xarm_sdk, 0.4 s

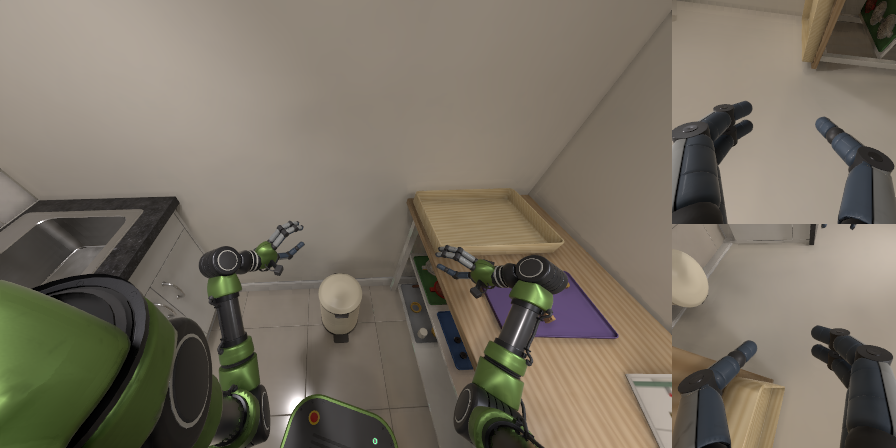R 601 -188 956, 36 90 -26, -4 29 95, 60, tips 0 -39 145, 12 38 146, -12 38 146. L 523 265 1013, 84 -54 1, 0 -1 -100, 70, tips 0 44 145, 12 -42 147, -12 -42 147. Base. Head 16 46. Camera 111 22 1550, 67 19 -72, 28 -96 0
right.set_servo_cartesian([600.9, -187.9, 955.6, 105.3, 8.3, 160.4])
right.set_gripper_position(403)
right.move_thumb(0.0, -39.0, 145.2)
right.move_index(11.5, 37.7, 146.3)
right.move_middle(-11.5, 38.1, 146.3)
left.set_servo_cartesian([522.9, 264.9, 1013.2, -89.7, -0.4, -122.9])
left.set_gripper_position(469)
left.move_thumb(0.0, 44.3, 145.3)
left.move_index(11.5, -42.4, 146.5)
left.move_middle(-11.5, -42.4, 146.6)
base.move(0.0, 0.0, 0.0)
head.move(16.1, 46.0)

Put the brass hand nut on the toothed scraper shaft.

right.set_servo_cartesian([639.7, -314.0, 955.1, 126.8, 19.3, 168.5])
right.move_thumb(0.0, -39.4, 145.2)
right.move_index(11.5, 37.9, 146.3)
right.move_middle(-11.5, 38.3, 146.3)
left.set_gripper_position(472)
left.move_thumb(0.0, 44.8, 145.3)
left.move_middle(-11.5, -42.4, 146.5)
base.move(-0.2, -0.1, 0.0)
head.move(16.0, 45.9)
